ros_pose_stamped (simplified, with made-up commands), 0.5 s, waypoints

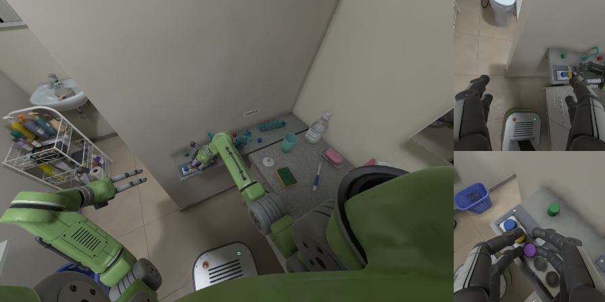R 563 20 953, 29 54 -79, 88 -47 0, 13, tips 18 -16 144, 18 12 143, -18 18 146, -18 -18 146. L 448 288 1077, 55 -25 -80, 8 -94 34, 126, tips 18 74 147, 18 -74 147, -18 -74 147, -18 74 147. Base. Head -16 53. Camera 104 -20 1620, 58 -17 -80, -28 -96 0
right_pose: {position: {x: 0.5635, y: 0.0195, z: 0.9533}, orientation: {x: -0.812, y: -0.488, z: -0.275, w: 0.165}}
right_gripper: {position: 0.0125}
right_thumb: {thumb_x: 0.0184, thumb_y: -0.0164, thumb_z: 0.1441}
right_index: {index_x: 0.0184, index_y: 0.0121, index_z: 0.1433}
right_middle: {middle_x: -0.0184, middle_y: 0.0182, middle_z: 0.1455}
right_ring: {ring_x: -0.0184, ring_y: -0.0176, ring_z: 0.1455}
left_pose: {position: {x: 0.4483, y: 0.2884, z: 1.0769}, orientation: {x: 0.945, y: 0.086, z: 0.275, w: 0.155}}
left_gripper: {position: 0.1261}
left_thumb: {thumb_x: 0.0184, thumb_y: 0.0740, thumb_z: 0.1466}
left_index: {index_x: 0.0184, index_y: -0.0741, index_z: 0.1465}
left_middle: {middle_x: -0.0184, middle_y: -0.0741, middle_z: 0.1465}
left_ring: {ring_x: -0.0184, ring_y: 0.0741, ring_z: 0.1465}
base: {forward: 0.0000, left: 0.0000, turn_left: 0.000}
head: {pan: -0.280, tilt: 0.924}

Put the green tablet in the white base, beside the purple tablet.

right_pose: {position: {x: 0.5648, y: 0.0192, z: 0.9626}, orientation: {x: -0.821, y: -0.470, z: -0.282, w: 0.160}}
right_gripper: {position: 0.0517}
right_thumb: {thumb_x: 0.0184, thumb_y: -0.0343, thumb_z: 0.1466}
right_index: {index_x: 0.0184, index_y: 0.0335, index_z: 0.1470}
right_middle: {middle_x: -0.0184, middle_y: 0.0331, middle_z: 0.1466}
right_ring: {ring_x: -0.0184, ring_y: -0.0330, ring_z: 0.1466}
left_pose: {position: {x: 0.4482, y: 0.2880, z: 1.0771}, orientation: {x: 0.945, y: 0.086, z: 0.275, w: 0.155}}
base: {forward: -0.0001, left: -0.0004, turn_left: -0.001}
